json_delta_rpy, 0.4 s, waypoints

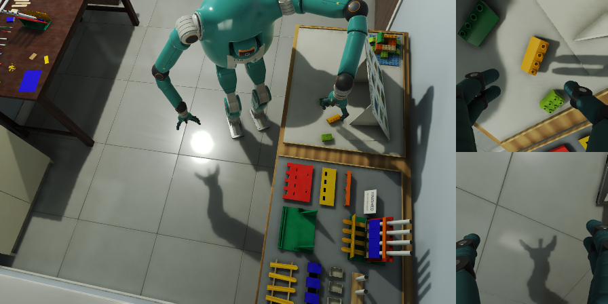R 72 -418 339, 0 -1 -100, 1 100 -1, 126, tips 0 -75 146, 12 74 147, -12 74 147. L 561 292 878, 0 0 -100, 91 41 0, 80, tips 0 49 146, 12 -48 147, -12 -48 147. Base. Camera 1244 -280 2304, -42 3 -91, 28 95 -10

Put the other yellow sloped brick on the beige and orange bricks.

{"right": {"position": {"x": -0.2, "y": -0.2, "z": 0.1}, "index": {"index_x": 0.0, "index_y": -0.1, "index_z": 0.0}, "middle": {"middle_x": 0.0, "middle_y": -0.1, "middle_z": 0.0}}, "left": {"position": {"x": -1.5, "y": 2.4, "z": -19.4}, "rotation": {"roll": 0.9, "pitch": -1.9, "yaw": -7.6}, "grip": 0.44, "thumb": {"thumb_x": 0.0, "thumb_y": -12.8, "thumb_z": -12.3}, "index": {"index_x": 0.0, "index_y": 12.4, "index_z": -12.3}, "middle": {"middle_x": 0.0, "middle_y": 13.4, "middle_z": -13.4}}}
